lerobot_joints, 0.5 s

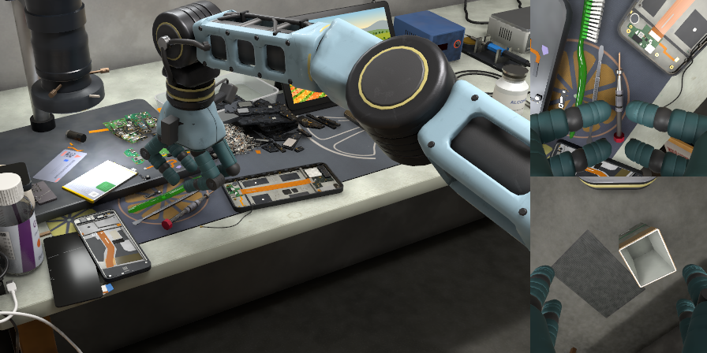R joints 91 18 -84 100 92 -96 -8, 411 3 61, 0 0 -100, 0 100 0, 112, tips 19 -66 131, 19 66 131, -19 66 131, -19 -66 131. L joints 107 43 118 29 -131 -79 7, 398 723 41, 1 6 -100, -29 -95 -6, 10, tips 19 13 107, 19 -13 107, -19 -13 107, -19 13 107. Torso joints 505. Camera -311 407 555, 81 24 -54, 29 -96 1
{"right_j1.pos": 90.7, "right_j2.pos": 18.0, "right_j3.pos": -84.1, "right_j4.pos": 99.9, "right_j5.pos": 91.7, "right_j6.pos": -96.0, "right_j7.pos": -8.0, "right_grip.pos": 100, "right_thumb_x.pos": 18.6, "right_thumb_y.pos": -65.8, "right_thumb_z.pos": 131.2, "right_index_x.pos": 18.6, "right_index_y.pos": 65.7, "right_index_z.pos": 131.2, "right_middle_x.pos": -18.6, "right_middle_y.pos": 65.7, "right_middle_z.pos": 131.2, "right_ring_x.pos": -18.6, "right_ring_y.pos": -65.7, "right_ring_z.pos": 131.2, "left_j1.pos": 106.5, "left_j2.pos": 42.7, "left_j3.pos": 118.5, "left_j4.pos": 29.3, "left_j5.pos": -131.4, "left_j6.pos": -79.4, "left_j7.pos": 6.8, "left_grip.pos": 9, "left_thumb_x.pos": 18.5, "left_thumb_y.pos": 12.7, "left_thumb_z.pos": 107.5, "left_index_x.pos": 18.6, "left_index_y.pos": -13.4, "left_index_z.pos": 107.1, "left_middle_x.pos": -18.6, "left_middle_y.pos": -13.4, "left_middle_z.pos": 107.3, "left_ring_x.pos": -18.6, "left_ring_y.pos": 13.1, "left_ring_z.pos": 107.1, "t1.pos": 505.1}

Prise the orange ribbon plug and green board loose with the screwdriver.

{"right_j1.pos": 90.7, "right_j2.pos": 17.9, "right_j3.pos": -84.1, "right_j4.pos": 99.9, "right_j5.pos": 91.7, "right_j6.pos": -96.0, "right_j7.pos": -8.0, "right_grip.pos": 100, "right_thumb_x.pos": 18.6, "right_thumb_y.pos": -65.8, "right_thumb_z.pos": 131.2, "right_index_x.pos": 18.6, "right_index_y.pos": 65.7, "right_index_z.pos": 131.2, "right_middle_x.pos": -18.6, "right_middle_y.pos": 65.7, "right_middle_z.pos": 131.2, "right_ring_x.pos": -18.6, "right_ring_y.pos": -65.7, "right_ring_z.pos": 131.2, "left_j1.pos": 102.9, "left_j2.pos": 43.4, "left_j3.pos": 120.2, "left_j4.pos": 28.9, "left_j5.pos": -129.4, "left_j6.pos": -77.2, "left_j7.pos": 7.0, "left_grip.pos": 11, "left_thumb_x.pos": 18.5, "left_thumb_y.pos": 13.9, "left_thumb_z.pos": 109.4, "left_index_x.pos": 18.6, "left_index_y.pos": -14.7, "left_index_z.pos": 109.0, "left_middle_x.pos": -18.6, "left_middle_y.pos": -14.2, "left_middle_z.pos": 109.2, "left_ring_x.pos": -18.6, "left_ring_y.pos": 14.4, "left_ring_z.pos": 109.0, "t1.pos": 505.1}
